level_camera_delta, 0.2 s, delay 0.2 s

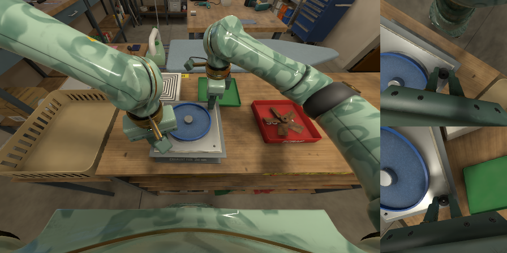R 78 346 332, 0 100 0, 10 0 100, 23. L -90 338 169, 0 100 0, -95 0 -30, 23. Base. Camera 446, 0 84 55, 100 0 0

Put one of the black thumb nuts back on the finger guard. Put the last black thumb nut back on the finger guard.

R500502500500500500477 L500505500500500500477 B500500500
